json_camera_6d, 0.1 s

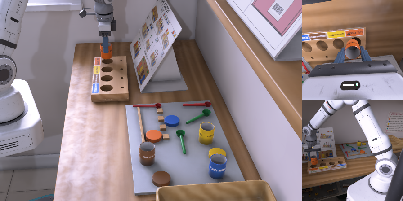R -189 -225 1603, -2 83 55, -8 -55 83, 46. Camera 1626, 1 -83 -55
{"arm": {"position": [-0.189, -0.225, 1.603], "rotation": [-0.997, 0.026, -0.075, -0.077, -0.553, 0.830], "gripper": 0.046}}

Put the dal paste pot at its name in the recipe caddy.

{"arm": {"position": [-0.188, -0.224, 1.604], "rotation": [-0.997, 0.027, -0.076, -0.078, -0.552, 0.830], "gripper": 0.036}}
